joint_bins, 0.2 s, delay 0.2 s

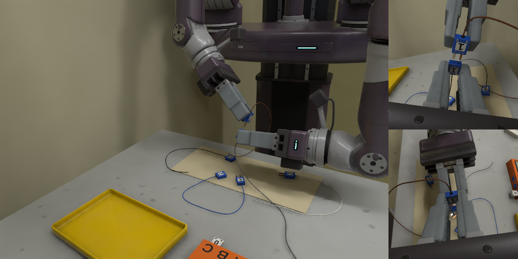R joints -6 -7 83 90 110 43 -15, 378 -14 134, 34 68 -65, 91 -7 41, 15. L joints 5 77 14 89 -98 -87 156, 399 -3 90, -4 -100 -4, -91 6 -41, 15. Torso joints 769. Camera 924 159 356, -81 -43 -41, -44 89 -6

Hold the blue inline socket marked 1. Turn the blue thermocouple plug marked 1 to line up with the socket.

128 128 128 128 128 128 128 0 128 128 128 128 128 128 128 0 128
